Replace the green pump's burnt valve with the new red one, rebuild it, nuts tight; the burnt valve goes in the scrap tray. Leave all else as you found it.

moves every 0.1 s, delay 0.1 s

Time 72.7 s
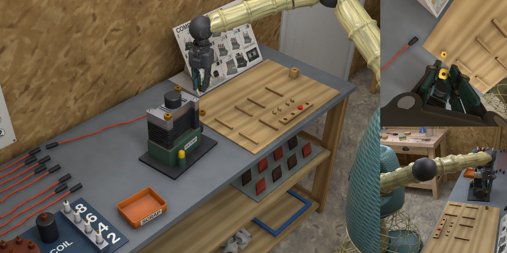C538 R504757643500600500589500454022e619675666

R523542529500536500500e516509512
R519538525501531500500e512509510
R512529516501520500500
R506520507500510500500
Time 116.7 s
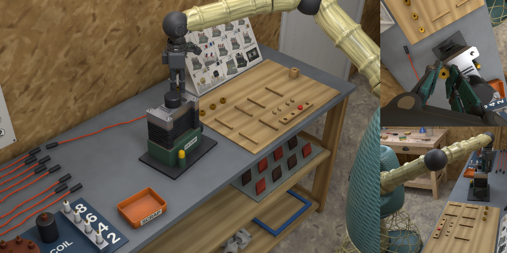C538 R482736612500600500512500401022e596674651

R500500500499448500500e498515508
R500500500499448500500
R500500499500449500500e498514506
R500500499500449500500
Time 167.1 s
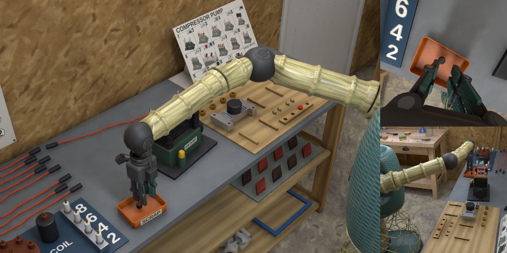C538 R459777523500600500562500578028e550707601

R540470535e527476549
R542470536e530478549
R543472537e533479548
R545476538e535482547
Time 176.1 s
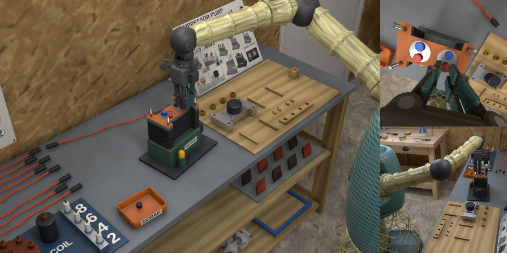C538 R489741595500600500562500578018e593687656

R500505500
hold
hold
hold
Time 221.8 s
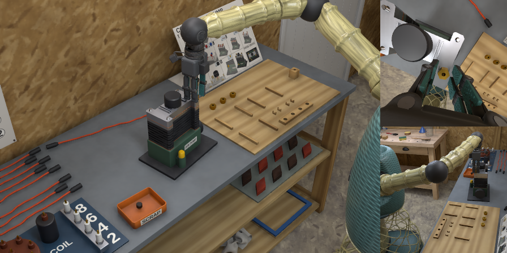C538 R497736600500600500553500585034e601685661

hold
hold
R500500499500500500500
hold
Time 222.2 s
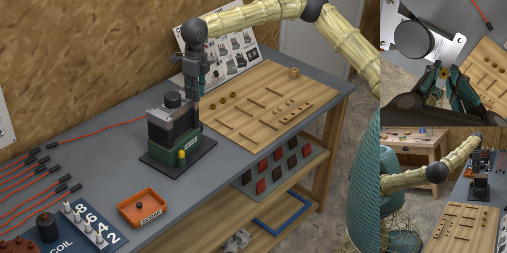C538 R497736600500600500549500587022e601686661

R500500499500511500500
R500500499500526500500e501493497
R499500499500538500500
R499500499500547500500e502488495
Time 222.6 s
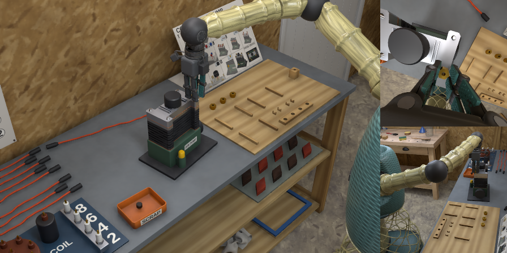C538 R497736600500600500569500572022e601685661

R499500499501551500500
R500500499501552500500e503485494
R500500499500552500500
R499500499500552500500e503485493
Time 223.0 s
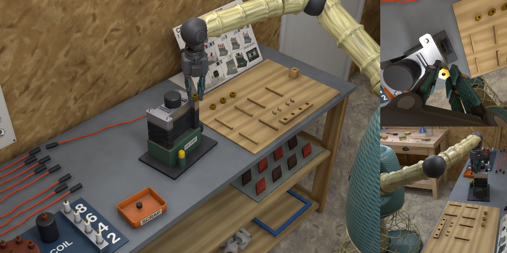C538 R497736600500600500600500503022e603678659

R499500499501552500500
R499499499501551500500e504483491
R499499499500551500500
R500499499500553501500e504482490
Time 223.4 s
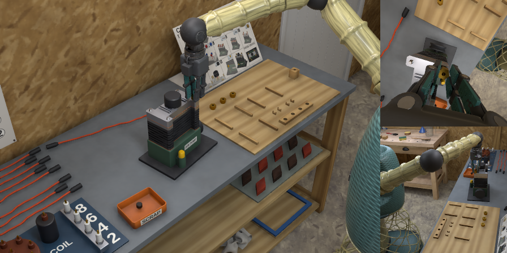C538 R497736600500600500573500431022e604671655

R500499499501554501500
R499499499501554500500e503480486
R499499499500554500500
R499499499500554500500e503479484
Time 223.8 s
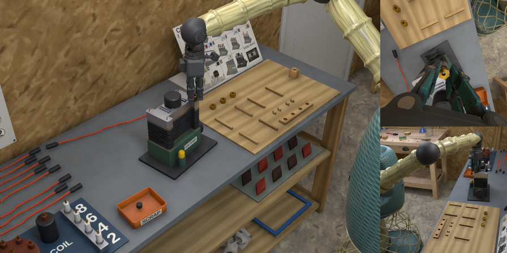C538 R497736600500600500499500400022e606663650

R500499499501554500500
R499499499501555500500e502478481
R499499499501556500500
R499499499500556500500e502476476
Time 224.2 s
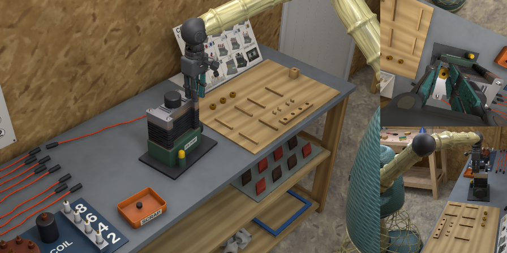C538 R497737600500600500425500433022e607654643

R499499499501557500500e502477474
R499499499501554500500
R499499499500549500500e501479473
R499498499500541500500
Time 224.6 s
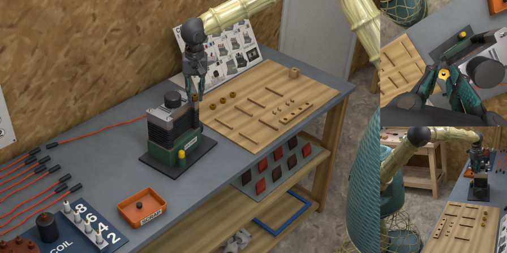C538 R497737600500600500400500508023e608644632

R499498499500532500500e500487481
R499498499501520500500
R500498499501509500500
hold
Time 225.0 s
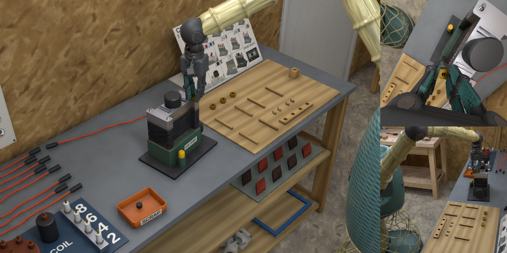C538 R497737600500600500411500546023e608638624

hold
R499498499500499500512
hold
hold
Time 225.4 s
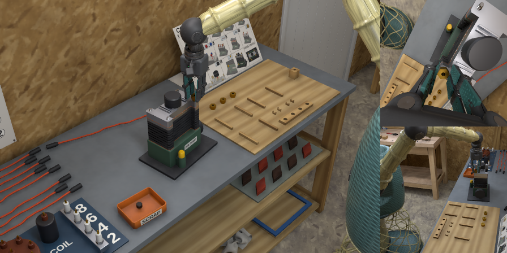C538 R497736600500600500412500547034e608638623

hold
R501498500
R501489500
R501481502500498500500e507498504
R503483509500491500500
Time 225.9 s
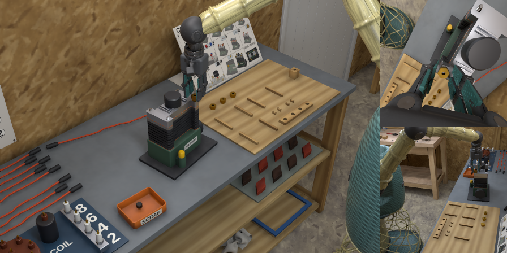C538 R497734600500600500411500546035e609637622

R506491519499483500500
R509497528499475500500
R511502534500469500500e515517536
R512513537500463500500e513524541
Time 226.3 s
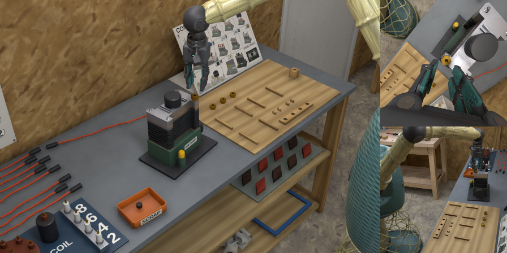C538 R500729608500600500403500524034e614639631

R512523537500457500500e512530542
R511531536500453500500e510534541
R511535533500450499500e508536540
R511540532501449500500e508538538
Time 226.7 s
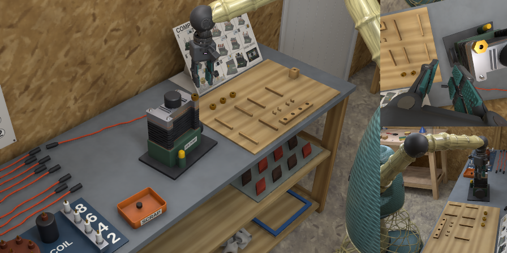C538 R505738624500600499408499461034e619652649

R511544533500449500500e509539535
R511544534500450500500e510539532
R511543534500451500500e510538529
R511543532500451500500e510537526
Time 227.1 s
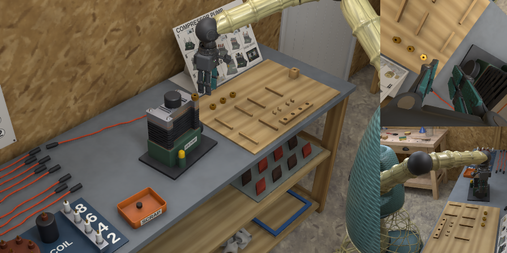C538 R509757639500600500461500408034e623669665

R511542532500451500500e511536524
R510538529500457500500e511532520
R508531523501465500500e508525514
R505520514501477500500
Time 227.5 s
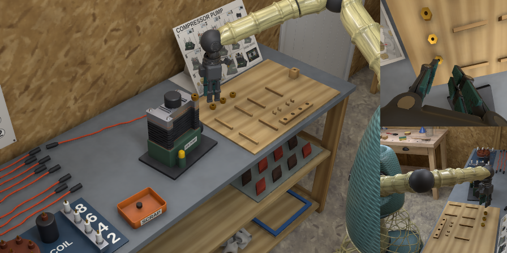C538 R514775653500600499531499405035e628685676

R502508505500490500500
hold
hold
hold
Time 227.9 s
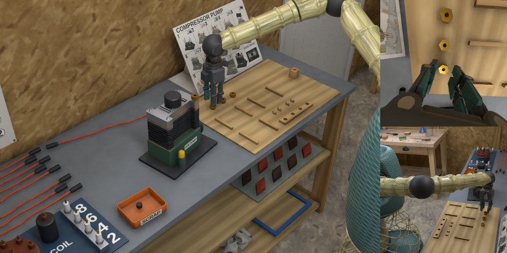C538 R515780657500600500551499414035e629689678

R500506500
R500512500500499501500
R500514500
R500512500
